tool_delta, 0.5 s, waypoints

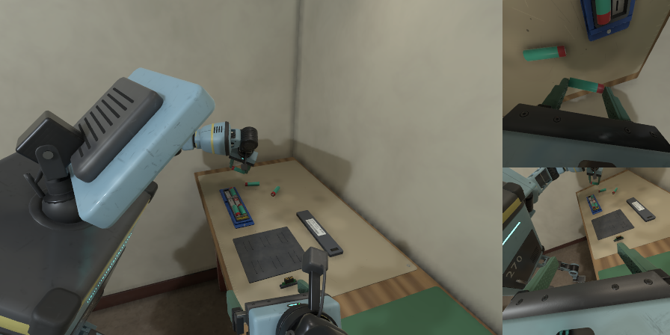R 19 376 303, -26 49 83, 96 10 24, 110. L -66 545 1101, -24 84 48, -93 -34 12, 64. Base. Camera 623, -1 44 90, 100 2 0

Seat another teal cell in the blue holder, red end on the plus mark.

R500500500 L524506491518486599491 B500500500
